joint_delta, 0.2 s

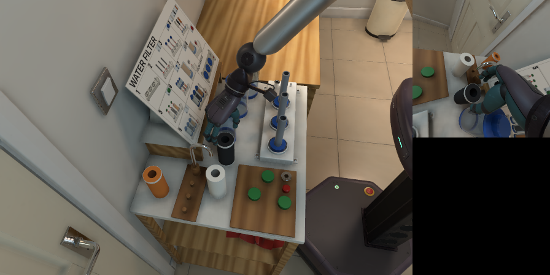R joints 32 53 38 94 8 20 -68, 596 55 162, 0 0 -100, 65 76 0, 70, tips 15 5 125, 24 89 125, 6 89 125, -10 40 66, -21 39 60. Torso joints 800. Base. Camera 484 546 868, 19 -54 -82, -98 -20 -9

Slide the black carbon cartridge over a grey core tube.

R498531496498493477489496t500505500i500497500m500497500r500500500l500499500 B500500500
